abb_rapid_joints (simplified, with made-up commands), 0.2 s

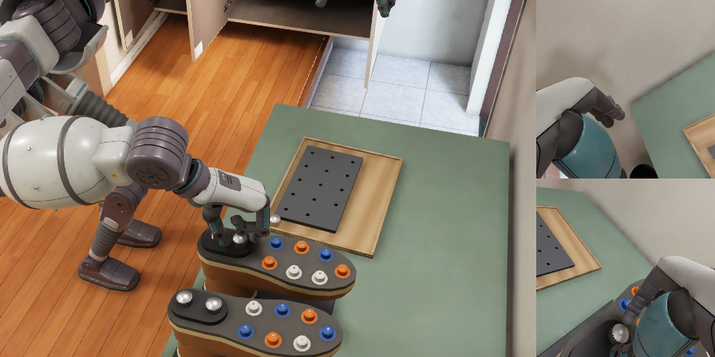R joints 150 89 -98 94 102 -69 -18, 676 -617 200, 1 -1 -100, 92 39 0, 17, tips 21 32 153, 23 84 155, 9 54 93. L joints 142 27 -75 100 72 -97 70, 760 -24 346, 0 0 -100, -100 0 0, 119, tips 22 14 152, 30 -130 154, 6 -130 154. Torso joints 268. Base. Camera 922 -1332 1052, -19 70 -69, 97 26 0
T_ROB_R: MoveAbsJ [149.9,88.5,-98.5,94.5,101.9,-68.9,-17.6], v10, fine, tool0;
T_ROB_R: g_MoveTo 16.8;
T_ROB_R: Set_thumb [21.3,32.1,153.2];
T_ROB_R: Set_index [22.6,84.2,154.7];
T_ROB_R: Set_middle [8.9,54.3,92.6];
T_ROB_L: MoveAbsJ [142.1,26.9,-75.5,100.4,71.8,-97.5,69.8], v10, fine, tool0;
T_ROB_L: g_MoveTo 119.0;
T_ROB_L: Set_thumb [21.5,13.6,151.9];
T_ROB_L: Set_index [29.9,-129.7,153.6];
T_ROB_L: Set_middle [5.8,-130.2,154.5];
Set_torso [268.0];
Set_base [0.0,0.0,0.0];

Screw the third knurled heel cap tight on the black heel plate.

T_ROB_R: MoveAbsJ [147.1,84.3,-97.0,85.5,116.5,-76.3,-44.3], v200, fine, tool0;
T_ROB_R: g_MoveTo 16.2;
T_ROB_R: Set_thumb [21.1,31.6,153.0];
T_ROB_R: Set_index [22.5,84.1,154.7];
T_ROB_R: Set_middle [8.9,54.1,92.5];
T_ROB_L: MoveAbsJ [142.0,27.0,-75.5,100.3,71.8,-97.5,69.8], v10, fine, tool0;
Set_base [0.0,0.1,0.0];
